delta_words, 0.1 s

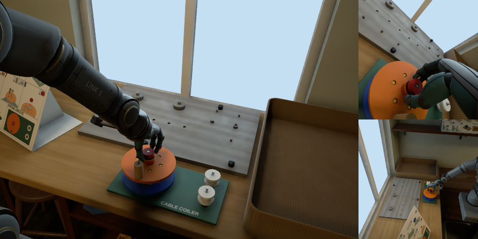R -56 512 594, -1 100 -1, 55 1 83, 35, tips 13 16 104, 20 63 105, 6 63 105. Base. Camera 613, 2 56 83, 100 -4 0

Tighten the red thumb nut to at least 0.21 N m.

R up 2 away 1 tipaway 1 ccw 9 close 1t500500500i500500500m500500500 B500500500
